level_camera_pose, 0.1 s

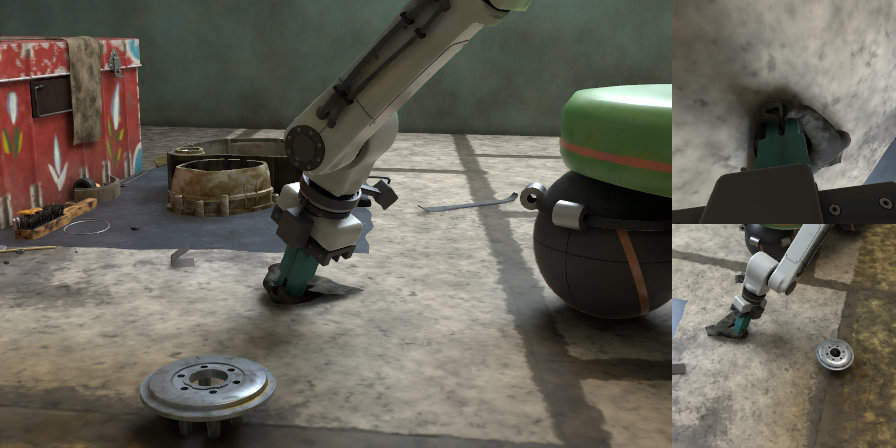R -51 307 896, -33 90 30, -67 -44 60, 4. Camera 326, 0 25 97, 100 -1 0
R487577474467590530433456560004

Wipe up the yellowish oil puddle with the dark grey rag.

R483577476467590530433456560001
